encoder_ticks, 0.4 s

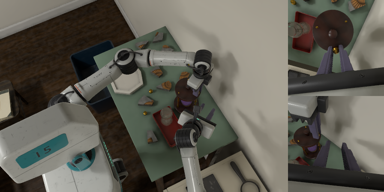R joints 73 21 -57 105 -132 78 36, 579 29 270, 64 45 -63, 58 -82 0, 34. L joints 97 15 -85 50 -89 99 155, 606 151 195, 0 0 -100, 87 49 0, 18. Torso joints 361. Base. Camera 235 -337 1370, 11 43 -89, 91 -40 -8
2879,2291,1399,3246,550,2940,2458,34,3151,2224,1080,2620,1031,3178,3807,18,361,0,0,2048

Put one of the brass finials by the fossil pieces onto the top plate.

2879,2291,1399,3246,550,2940,2458,34,3142,2229,1078,2630,1028,3169,3810,0,361,0,0,2048
